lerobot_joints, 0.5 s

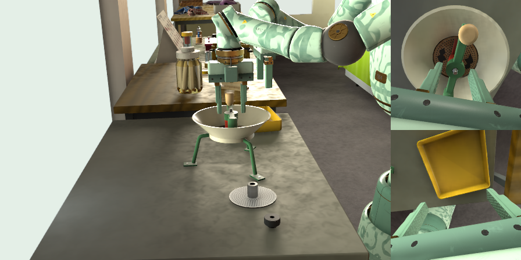R joints 17 35 -10 120 147 164 133, 379 -310 152, 0 0 -100, 0 -100 0, 110. L joints 62 -7 -53 58 82 -124 -3, 528 -21 153, 0 1 -100, -100 9 0, 49. Torso joints 353. Base. Camera 697 1124 494, -6 -94 -32, -100 8 -5
{"right_j1.pos": 17.0, "right_j2.pos": 34.9, "right_j3.pos": -10.2, "right_j4.pos": 119.6, "right_j5.pos": 146.9, "right_j6.pos": 164.5, "right_j7.pos": 132.9, "right_grip.pos": 100, "left_j1.pos": 62.1, "left_j2.pos": -7.1, "left_j3.pos": -53.2, "left_j4.pos": 57.7, "left_j5.pos": 82.1, "left_j6.pos": -124.3, "left_j7.pos": -3.5, "left_grip.pos": 44, "t1.pos": 352.7, "forward.pos": 0.0, "left.pos": 0.0, "turn_left.pos": 0.0}

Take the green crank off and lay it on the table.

{"right_j1.pos": 17.0, "right_j2.pos": 34.8, "right_j3.pos": -10.2, "right_j4.pos": 119.6, "right_j5.pos": 146.9, "right_j6.pos": 164.4, "right_j7.pos": 132.9, "right_grip.pos": 100, "left_j1.pos": 61.1, "left_j2.pos": -6.9, "left_j3.pos": -53.7, "left_j4.pos": 56.7, "left_j5.pos": 79.7, "left_j6.pos": -120.9, "left_j7.pos": -6.4, "left_grip.pos": 44, "t1.pos": 352.8, "forward.pos": -0.1, "left.pos": 0.1, "turn_left.pos": 0.0}
